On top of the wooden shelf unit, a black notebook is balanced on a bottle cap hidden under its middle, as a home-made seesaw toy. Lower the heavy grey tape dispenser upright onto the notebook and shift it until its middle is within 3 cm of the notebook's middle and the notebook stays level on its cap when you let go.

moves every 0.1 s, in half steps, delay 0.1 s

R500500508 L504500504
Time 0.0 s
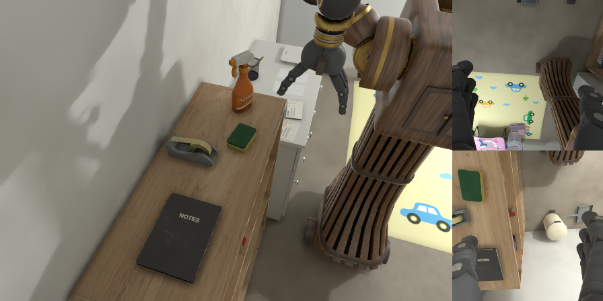C550 R550625399498600500595502469126t500425645i523574647m500574647r477574647e551567492 L719641320500600498405501532126t500576645i523426647m500426647r477426647e765556397

R501492510 L506492506
R502482508e515450455 L506482506e460472464
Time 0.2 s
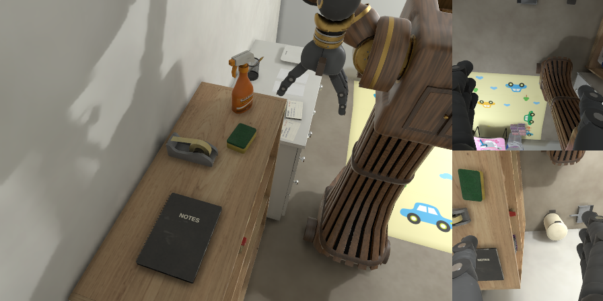C550 R550625400499600500595501469126t500425645i523574647m500574647r477574647e551567492 L719641320500600499405501532126t500576645i523426647m500426647r477426647e764556397

R502470508e511436455 L506470506e460456462
R500460508e511426455 L506458506e460446462
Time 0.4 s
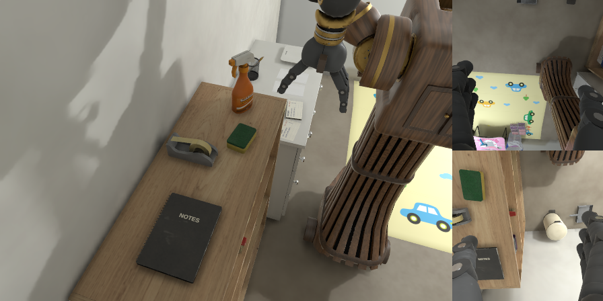C550 R550623400499600500595501469126t500425645i523574647m500574647r477574647e551565492 L719639320500600499405501532126t500576645i523426647m500426647r477426647e764555397

R500450508e519420455 L504450508e456442465
R500446508e523418453 L504446506e454442467
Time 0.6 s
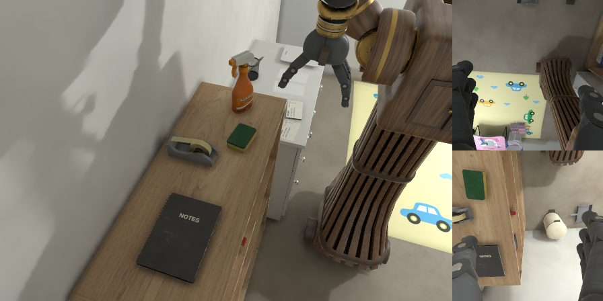C550 R550618400499600500595501469126t500425645i523574647m500574647r477574647e551561492 L719634320500600499405500532126t500576645i523426647m500426647r477426647e765550397

R500452508e517422453 L506452506e456444463
R502458508e511426453 L506458506e458446461
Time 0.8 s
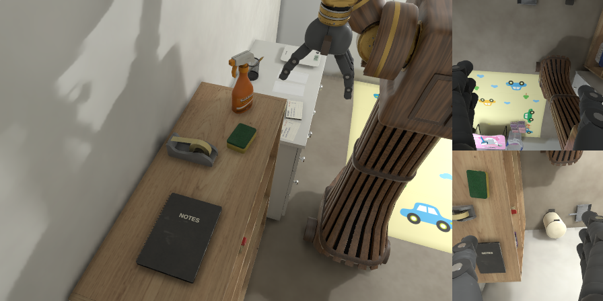C550 R550611400499600500595501469126t500425645i523574647m500574647r477574647e552553492 L719627320500600499405500532126t500576645i523426647m500426647r477426647e764543398

R502460508e511426453 L506460506e458446459
R500458508e513424453 L504456504e456444461
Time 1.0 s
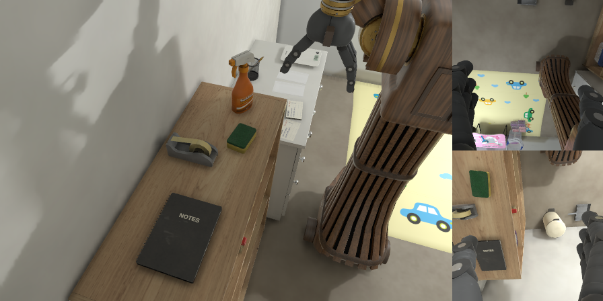C550 R550608400499600500595501469126t500425645i523574647m500574647r477574647e552551492 L719624321500600499405500532126t500576645i523426647m500426647r477426647e764541398

R500458508e511424453 L504458506e456444461
R500456508e513424453 L506456506e456444461
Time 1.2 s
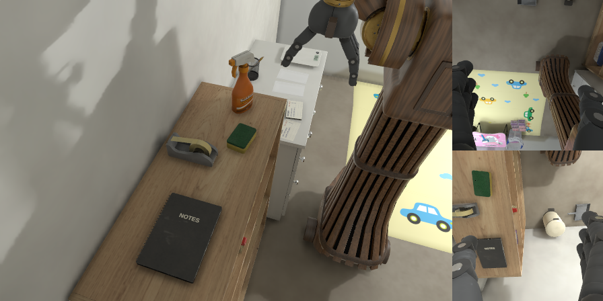C550 R550603400499600500595501469126t500425645i523574647m500574647r477574647e552547493 L719619320500600499405500532126t500576645i523426647m500426647r477426647e764536398

R500460508e511424451 L506458506e456446459
R502460508e511424451 L506458506e456446459
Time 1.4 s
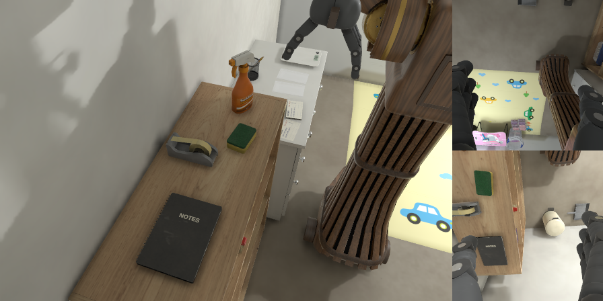C550 R550598400499600500595501469126t500425645i523574647m500574647r477574647e552542493 L719614320500600499405501532126t500576645i523426647m500426647r477426647e765532398

R502464508e507426450 L506464506e458446457
R500474508e503436452 L506474506e459452455
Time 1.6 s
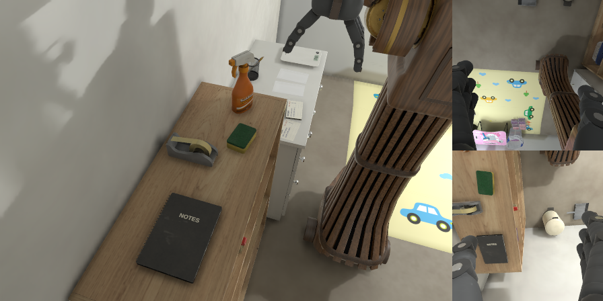C550 R550593400499600500595501469126t500425645i523574647m500574647r477574647e551536493 L719609320500600499405501532126t500576645i523426647m500426647r477426647e765525398

hold
hold
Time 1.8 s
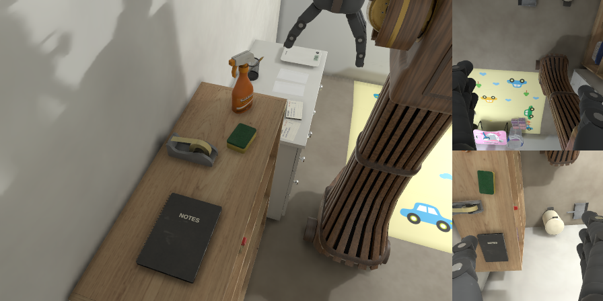C550 R550592400498600500595501469126t500425645i523574647m500574647r477574647e550535493 L719608320500600499405501532126t500576645i523426647m500426647r477426647e765524397

hold
L506496506
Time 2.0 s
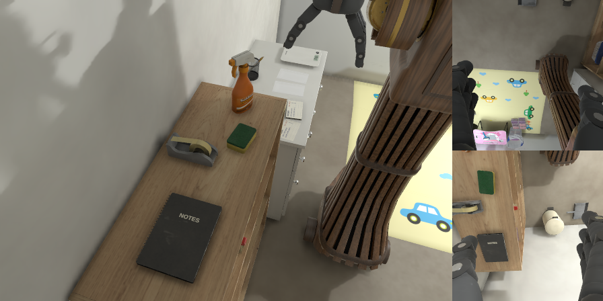C550 R550592400499600500595501469126t500425645i523574647m500574647r477574647e550535493 L719608320500600499405501532126t500576645i523426647m500426647r477426647e765523397

hold
R499500510t500504500i500496500m500496500r500496500
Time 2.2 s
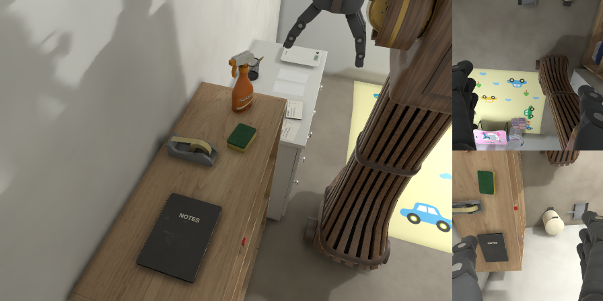C550 R550592400499600500595501469126t500425645i523574647m500574647r477574647e550534493 L719608320500600499405501532126t500576645i523426647m500426647r477426647e765523397

R483514511508490500500t500512500i500488500m500488500r500488500
R463530514516480503500t500510503i500496501m500496501r500496501
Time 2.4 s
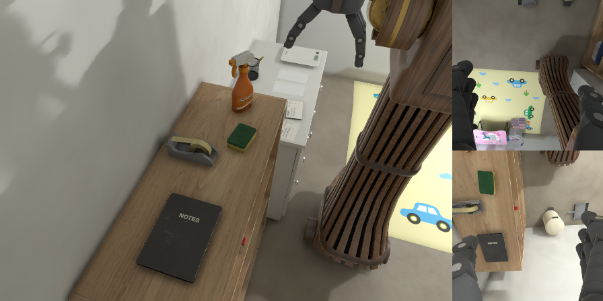C550 R549593400498600501595502470126t500427645i523571647m500571647r477571647e550535493 L719608320500600499405500532126t500576645i523426647m500426647r477426647e765523397

R443550515524470505500t500501499i500499499m500499499r500499499
R429564518528462508500t500500499i500497499m500497499r500497499
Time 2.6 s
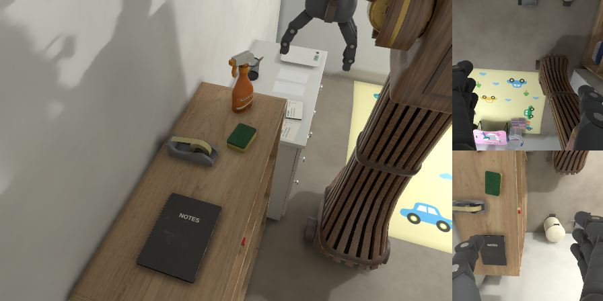C550 R545597401496600508598505480115t500434647i523567647m500567647r477567647e547536490 L719608321500600499405500532126t500576645i523426647m500426647r477426647e765523397

R423570520532456508500i500497499m500497499r500497499
R423570522534454508500t500502499i500496500m500496500r500496500
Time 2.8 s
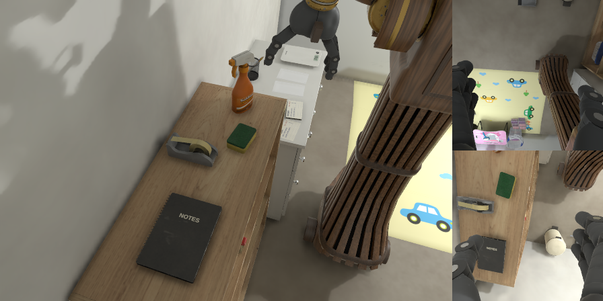C550 R536604401491598517599510496114t500433646i523564647m500564647r477564647e541540485 L719608320500600499405500532126t500576645i523426647m500426647r477426647e765523397

R424570524533456510500t500504500i500499500m500499500r500499500
R424570526533456510500t500515503i500491502m500491502r500491502
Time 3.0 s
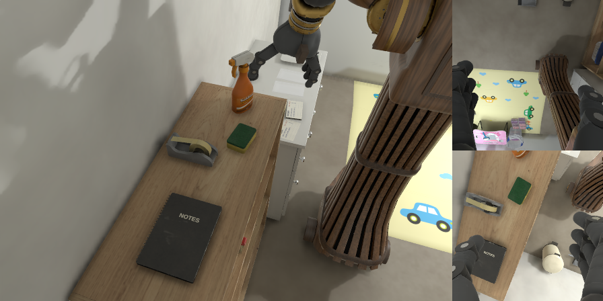C550 R528612403484595528598512515112t500434645i523563647m500563647r477563647e536543480 L719608320500600499405501532126t500576645i523426647m500426647r477426647e765523397

R422570525533454510500t500501500i500499500m500499500r500499500
R420570527533454510500t500507501i500495501m500495501r500495501
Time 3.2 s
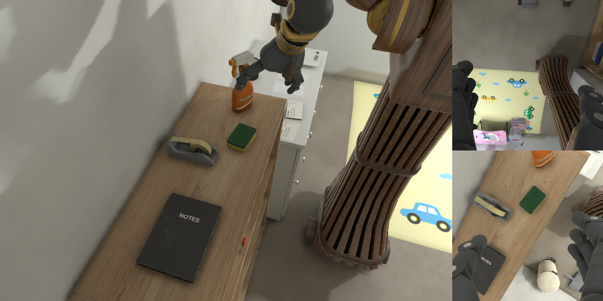C550 R519620404476590536594512532102t500440647i523560647m500560647r477560647e532547474 L719608320500600499405500532126t500576645i523426647m500426647r477426647e765523397

R420570527533454510500t500516501i500492501m500492501r500492501
R420570529533456510500t500497498i500503499m500503499r500503499
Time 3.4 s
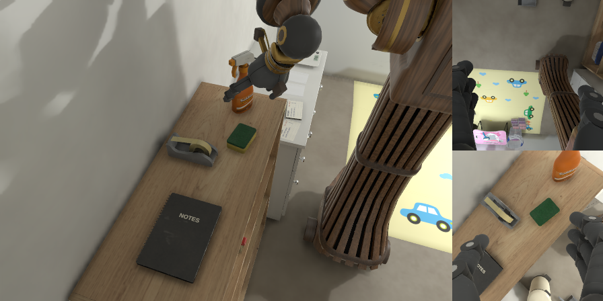C550 R511628405466584542586510550100t500441647i523559648m500559648r477559648e528551470 L719608320500600499405500532126t500576645i523426647m500426647r477426647e765523397

R420570529533456510500t500493498i500505499m500505499r500505499
R420568529533454510500
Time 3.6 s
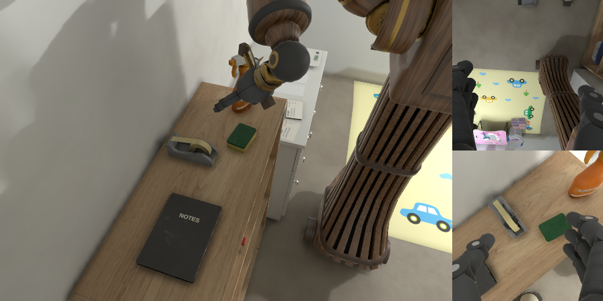C550 R502636406456578545577506564094t500445647i523557648m500557648r477557648e524556467 L719608320500600499405500532126t500576645i523426647m500426647r477426647e765523397

R420566529533452510500
R420566531533454510500
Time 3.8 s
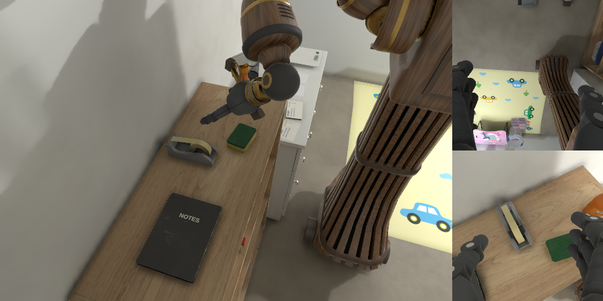C550 R493643407445570546564500577106t500438645i523561647m500561647r477561647e521562464 L719608320500600499405500532126t500576645i523426647m500426647r477426647e765523397

R422564531533456510500
R428558532529458510500
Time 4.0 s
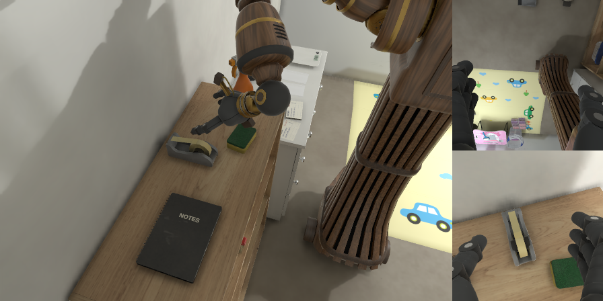C550 R485651409436562544551491586107t500437645i523562647m500562647r477562647e519569463 L719608320500600499405500532126t500576645i523426647m500426647r477426647e765523397

R442542527524466507500
R460524526516476505500
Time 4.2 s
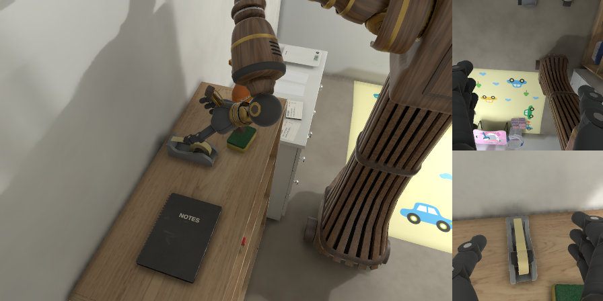C550 R478658410428556541538483591107t500437645i523562647m500562647r477562647e517575463 L719608320500600499405500532126t500576645i523426647m500426647r477426647e765523397

R479506521508488502500
hold
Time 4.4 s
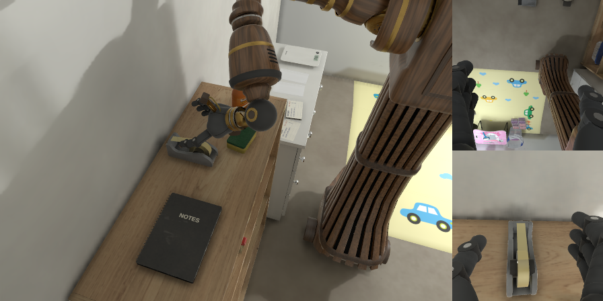C550 R474661410424553538532479592107t500437645i523562647m500562647r477562647e517578463 L719608320500600499405501532126t500576645i523426647m500426647r477426647e765523397

hold
hold
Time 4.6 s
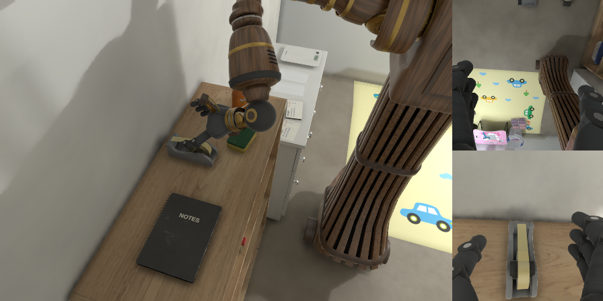C550 R474661410424553538532479593107t500437645i523562647m500562647r477562647e517578463 L719608320500600499405501532126t500576645i523426647m500426647r477426647e765523397

hold
hold
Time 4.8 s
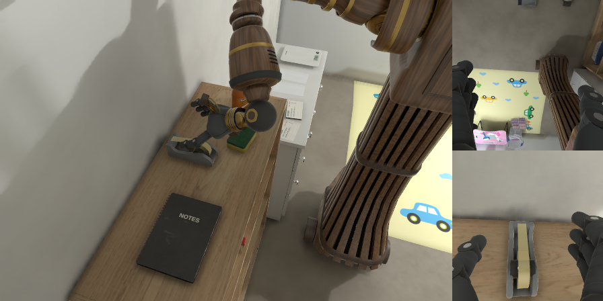C550 R474661410424553538532479593107t500437645i523562647m500562647r477562647e517578463 L719608320500600499405500532126t500576645i523426647m500426647r477426647e765523397

R497490524
R496488526
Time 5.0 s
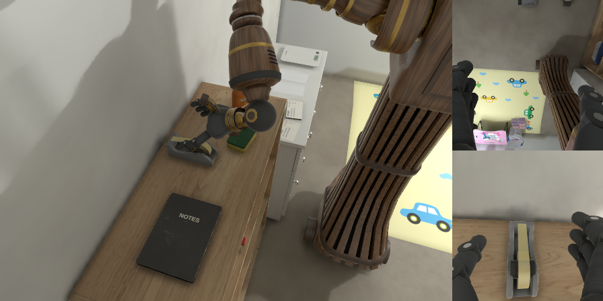C550 R474661410424553538532479593107t500437645i523562647m500562647r477562647e517578463 L719608320500600499405501532126t500576645i523426647m500426647r477426647e765523397

R496490526
hold
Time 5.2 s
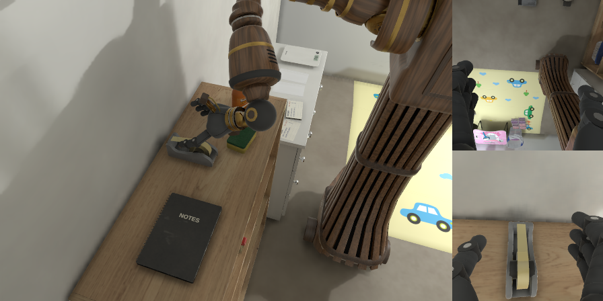C550 R474661411424553538532479593107t500437645i523562647m500562647r477562647e516579465 L719608320500600499405501532126t500576645i523426647m500426647r477426647e765523397

hold
R497502522500500494500
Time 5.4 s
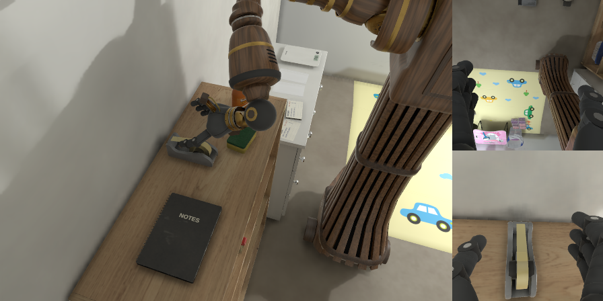C550 R474661411424553538532479593107t500437645i523562647m500562647r477562647e516580465 L719608320500600499405501532126t500576645i523426647m500426647r477426647e765523397

R499514520497502488500
R499522520495502486500
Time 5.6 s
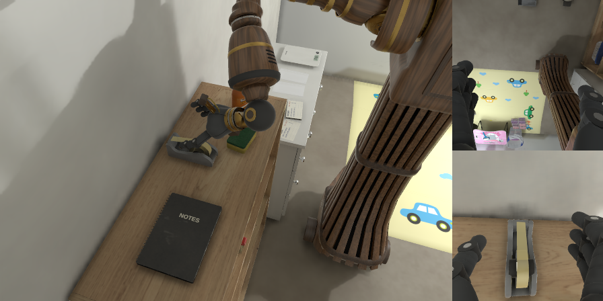C550 R474663411426555538531479593107t500437645i523562647m500562647r477562647e516580465 L719608320500600499405501532126t500576645i523426647m500426647r477426647e765523397

R497524522495502486500t500505500i500497500m500497500r500497500
R499526522495504484500t500513500i500489500m500489500r500489500
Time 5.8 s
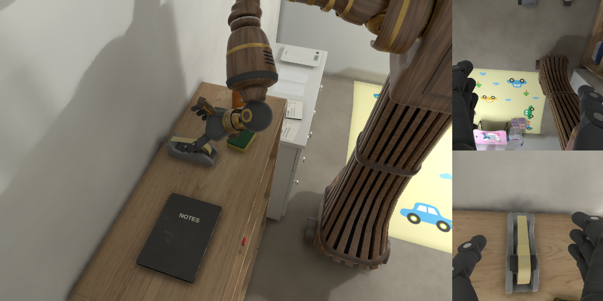C550 R474666410429560537531480593107t500437645i523562647m500562647r477562647e516580465 L719608320500600499405501532126t500576645i523426647m500426647r477426647e765523397

R499526520495504482500i500489500m500489500r500489500
R499526518495504484500i500489500m500489500r500489500
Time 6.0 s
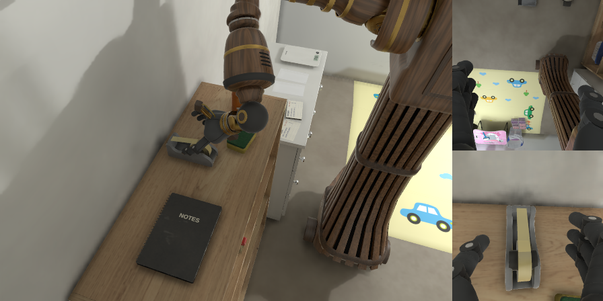C550 R474671410435566537531479593090t500446645i523554647m500554647r477554647e516580463 L719608320500600499405501532126t500576645i523426647m500426647r477426647e765523397

R501528520495504484500t500505500i500496500m500496500r500496500
R501530518497502486500t500498500i500500499m500500499r500500499
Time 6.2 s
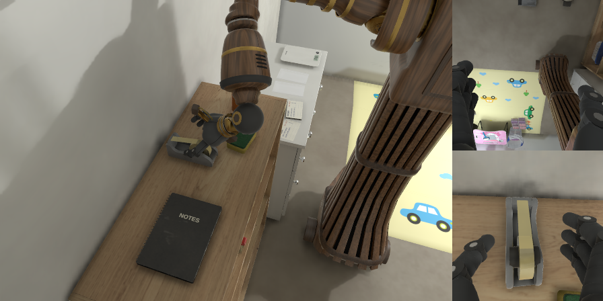C550 R475675410439571536532479593083t500448645i523549647m500549647r477549647e516579462 L719608320500600499405501532126t500576645i523426647m500426647r477426647e765523397

R499532518497502490500t500504501i500495500m500495500r500495500
R501530516498500492500t500499500i500498500m500498500r500498500
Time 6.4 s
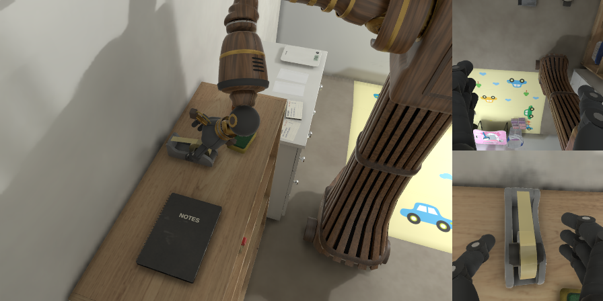C550 R475679410442573536531479593084t500448645i523550646m500550646r477550646e516578460 L719608320500600499405501532126t500576645i523426647m500426647r477426647e765523397

R499528516t500503500i500497500m500497500r500497500
R499526516500500498500t500517499i500491500m500491500r500491500
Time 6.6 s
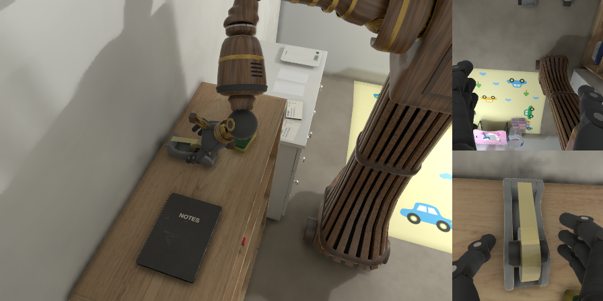C550 R475684410444575535531479593080t500449646i523547647m500547647r477547647e517577454 L719608320500600499405501532126t500576645i523426647m500426647r477426647e765523397

R499520514t500502499i500501500m500501500r500501500
R501508514i500502500m500502500r500502500
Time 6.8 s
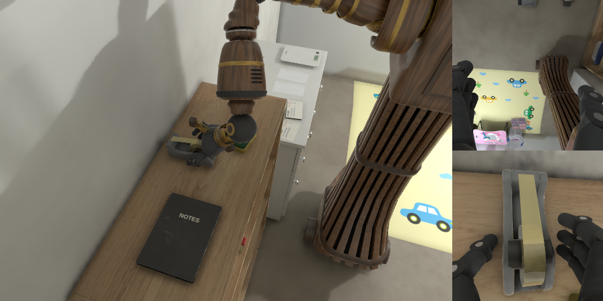C550 R475687410444575535531479593068t500457645i523543647m500543647r477543647e517576450 L719608320500600499405501532126t500576645i523426647m500426647r477426647e765523397

R501498514
hold
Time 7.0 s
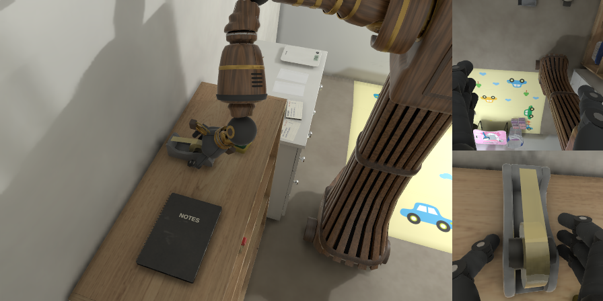C550 R475688410444575535531479593076t500452645i523546647m500546647r477546647e517576449 L719608320500600499405500532126t500576645i523426647m500426647r477426647e765523397

hold
Rt500508500i500491500m500491500r500491500
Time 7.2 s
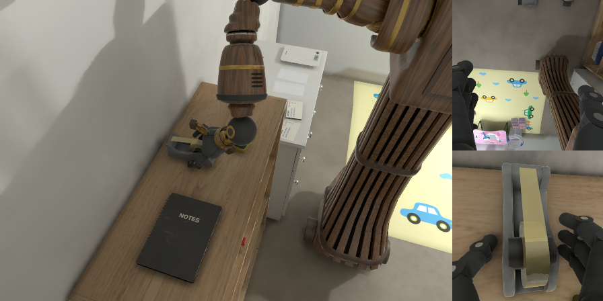C550 R475688410444575535531479593078t500452645i523547647m500547647r477547647e517576449 L719608320500600499405501532126t500576645i523426647m500426647r477426647e765523397

Rt500512500i500488500m500488500r500488500
Rt500512500i500488500m500488500r500488500
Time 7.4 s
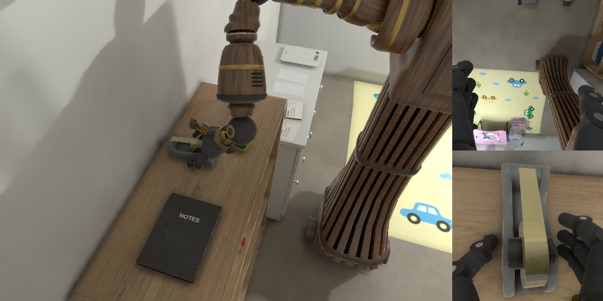C550 R475688410444575535531479593071t500454645i523543647m500543647r477543647e517576449 L719608320500600499405501532126t500576645i523426647m500426647r477426647e765523397

Rt500512500i500488500m500488500r500488500
Rt500502500i500499500m500499500r500499500
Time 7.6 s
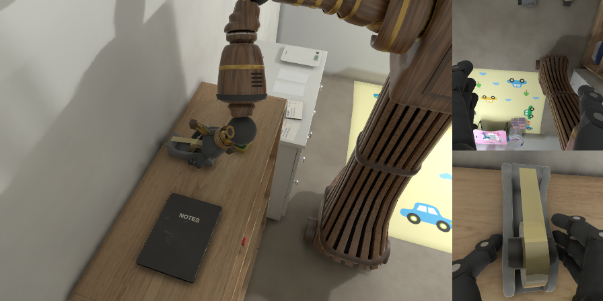C550 R475688410444575535531479593057t500461645i523537647m500536647r477536647e517576449 L719608320500600499405501532126t500576645i523426647m500426647r477426647e765523397

Rt500514498i500492499m500494499r500495499
Rt500528492i500485497m500487497r500490497
Rt500535488i500480496m500483496r500485496
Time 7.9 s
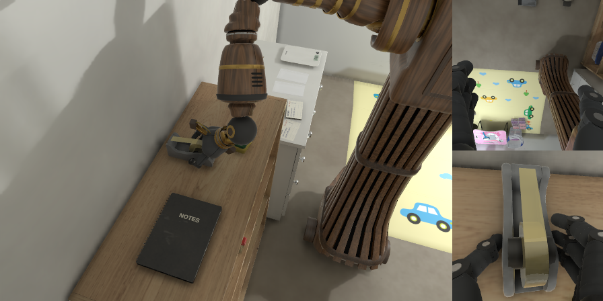C550 R475688410444575535531480593056t500462645i523537647m500535647r477533647e517576449 L719608320500600499405501532126t500576645i523426647m500426647r477426647e765523397

R499480516502500502500m500483496
R501458516502500504500t500536487i500476495m500478495r500482496
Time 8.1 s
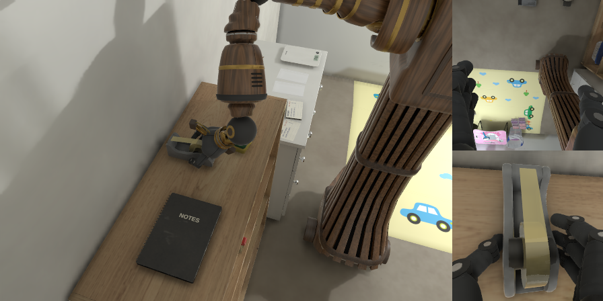C550 R475688410444575535531480593053t500464644i523537647m500535646r477532646e517576449 L719608320500600499405501532126t500576645i523426647m500426647r477426647e765523397

R501434512504498508500
R502420506503494510500
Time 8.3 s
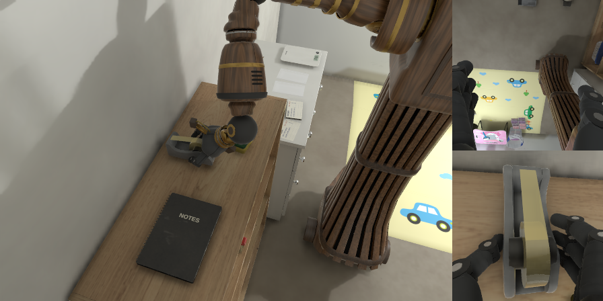C550 R475684410442574535531480593053t500464644i523536647m500534646r477532646e517577455 L718608320500600499405501532126t500576645i523426647m500426647r477426647e765523397

R503428488504484508500m500479495
R500454468504474504500
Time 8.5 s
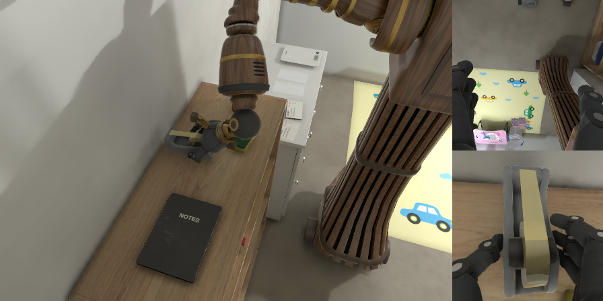C550 R475678409440572534529480593053t500464644i523536647m500534646r477531646e517577458 L718608320500600499405501532126t500576645i523426647m500426647r477426647e765523397

R497478454502468502500
R497492446500464502500
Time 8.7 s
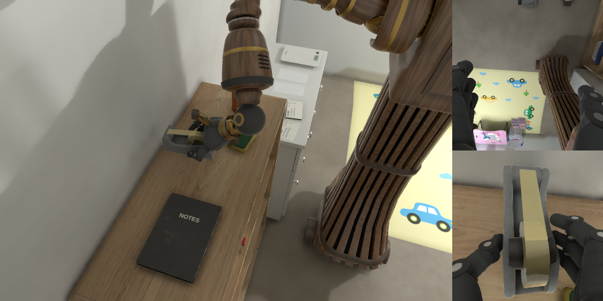C550 R475673404435571529521480596053t500464644i523536647m500534646r477531646e517574457 L719608321500600499405501532126t500576645i523426647m500426647r477426647e765523397

R495494446500462500500
R497494448500462500500
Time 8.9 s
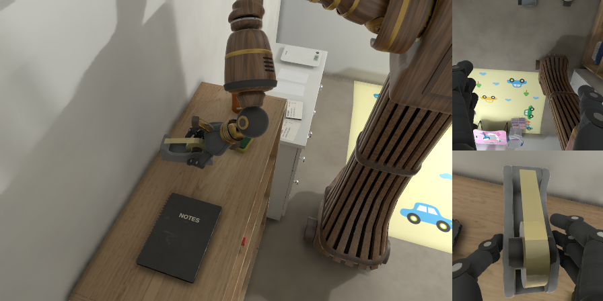C550 R475674396432570520508480598053t500464644i523536647m500534646r477531646e518571452 L719608320500600499405501532126t500576645i523426647m500426647r477426647e765523397

R497492450500464500500
R497492448500464500500
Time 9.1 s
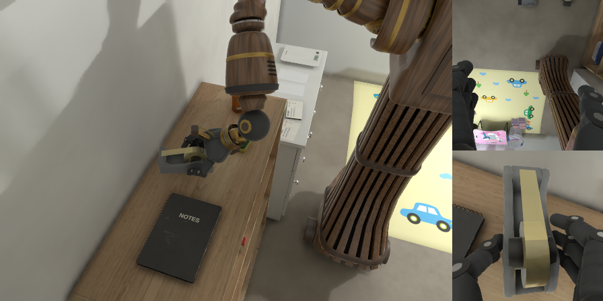C550 R474674388430571510493480598053t500464644i523536647m500534646r477531646e519569448 L719608320500600499405501532126t500576645i523426647m500426647r477426647e765523397

R495492446500464502500
R497494444500464502500
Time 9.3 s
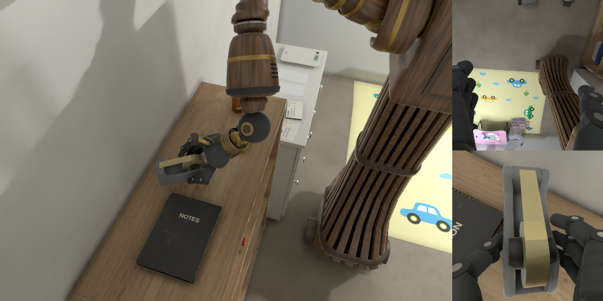C550 R473674381429571500480480596053t500464644i523536647m500534646r477531646e520567444 L719608321500600499405501532126t500576645i523426647m500426647r477426647e765523397

R497496444500462500500
R495494444498464500500
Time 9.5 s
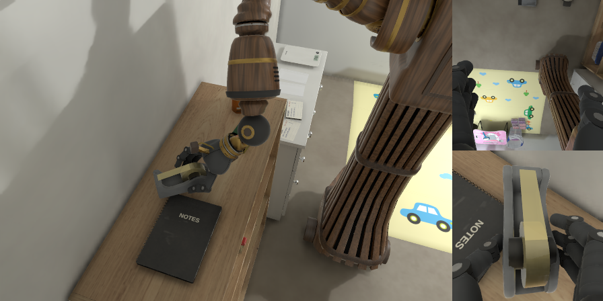C550 R473674374430571491467479592053t500464644i523536647m500534646r477531646e521566440 L719608320500600499405501532126t500576645i523426647m500426647r477426647e765523397

R493494446498464500500
R493492446500464500500
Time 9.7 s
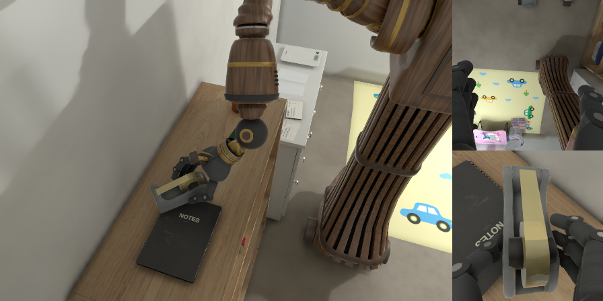C550 R473675366432571481454480587053t500464644i523536647m500534646r477531646e522565437 L719608320500600499405501532126t500576645i523426647m500426647r477426647e765523397

R495492446500464502500
R495492446498466502500
